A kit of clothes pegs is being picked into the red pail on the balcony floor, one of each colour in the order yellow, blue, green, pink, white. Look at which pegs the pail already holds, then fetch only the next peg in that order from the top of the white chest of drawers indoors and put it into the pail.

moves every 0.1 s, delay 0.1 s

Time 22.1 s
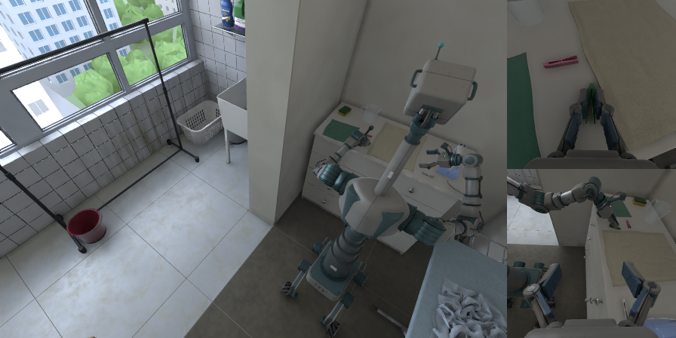C548 R733754502445557560562480576096e760778411 L699807590563564544557500418012e607807524

L497478497
L495471496500501500500
L494468493e505491507
L491469485500502500500e502494504
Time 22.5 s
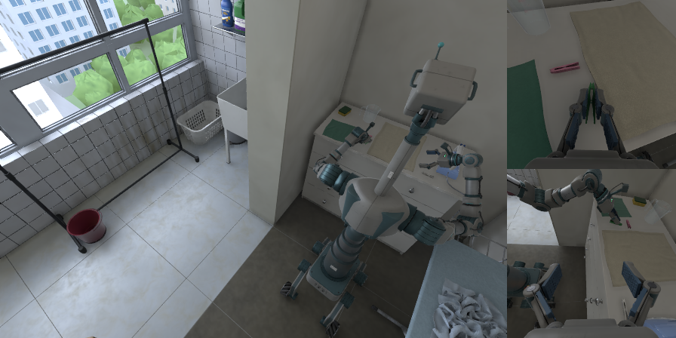C548 R733754502445557560562480576096e760778411 L698797589563564543556501417012e607804527

L487473477500503500500e495498502
L483480469499504500500e489503499
L482487464499505500500e486506496
L484491466500505500500e487507495
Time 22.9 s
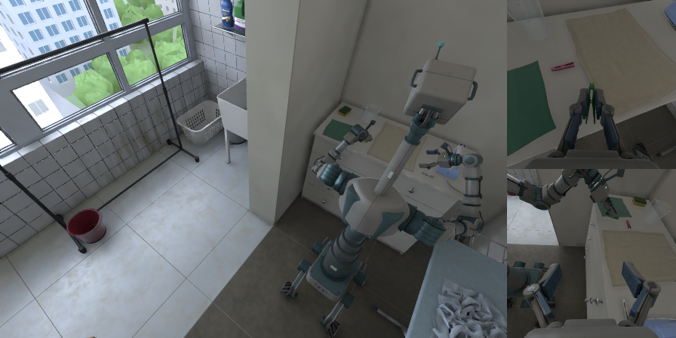C548 R733754502444557560562480576096e760778411 L692787578566564540552500415012e605804527

L487494472500504500500
L492498484499503501500
hold
L500499499
